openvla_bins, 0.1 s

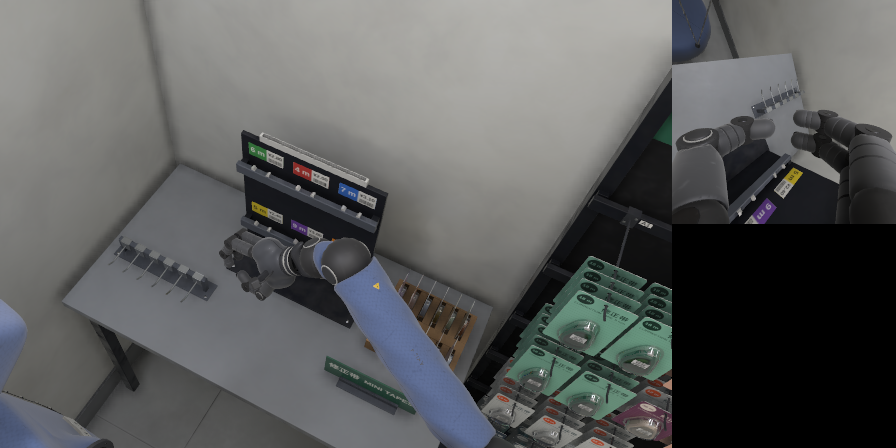R -221 95 1398, -72 11 68, -39 -88 -27, 19, tips 0 -22 159, 15 20 160, -15 20 160. Base. Camera 1533, 8 -56 -82

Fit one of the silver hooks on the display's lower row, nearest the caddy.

125 127 129 128 128 127 32 128 128 128 128 128 128 128 128 128 128 128 128
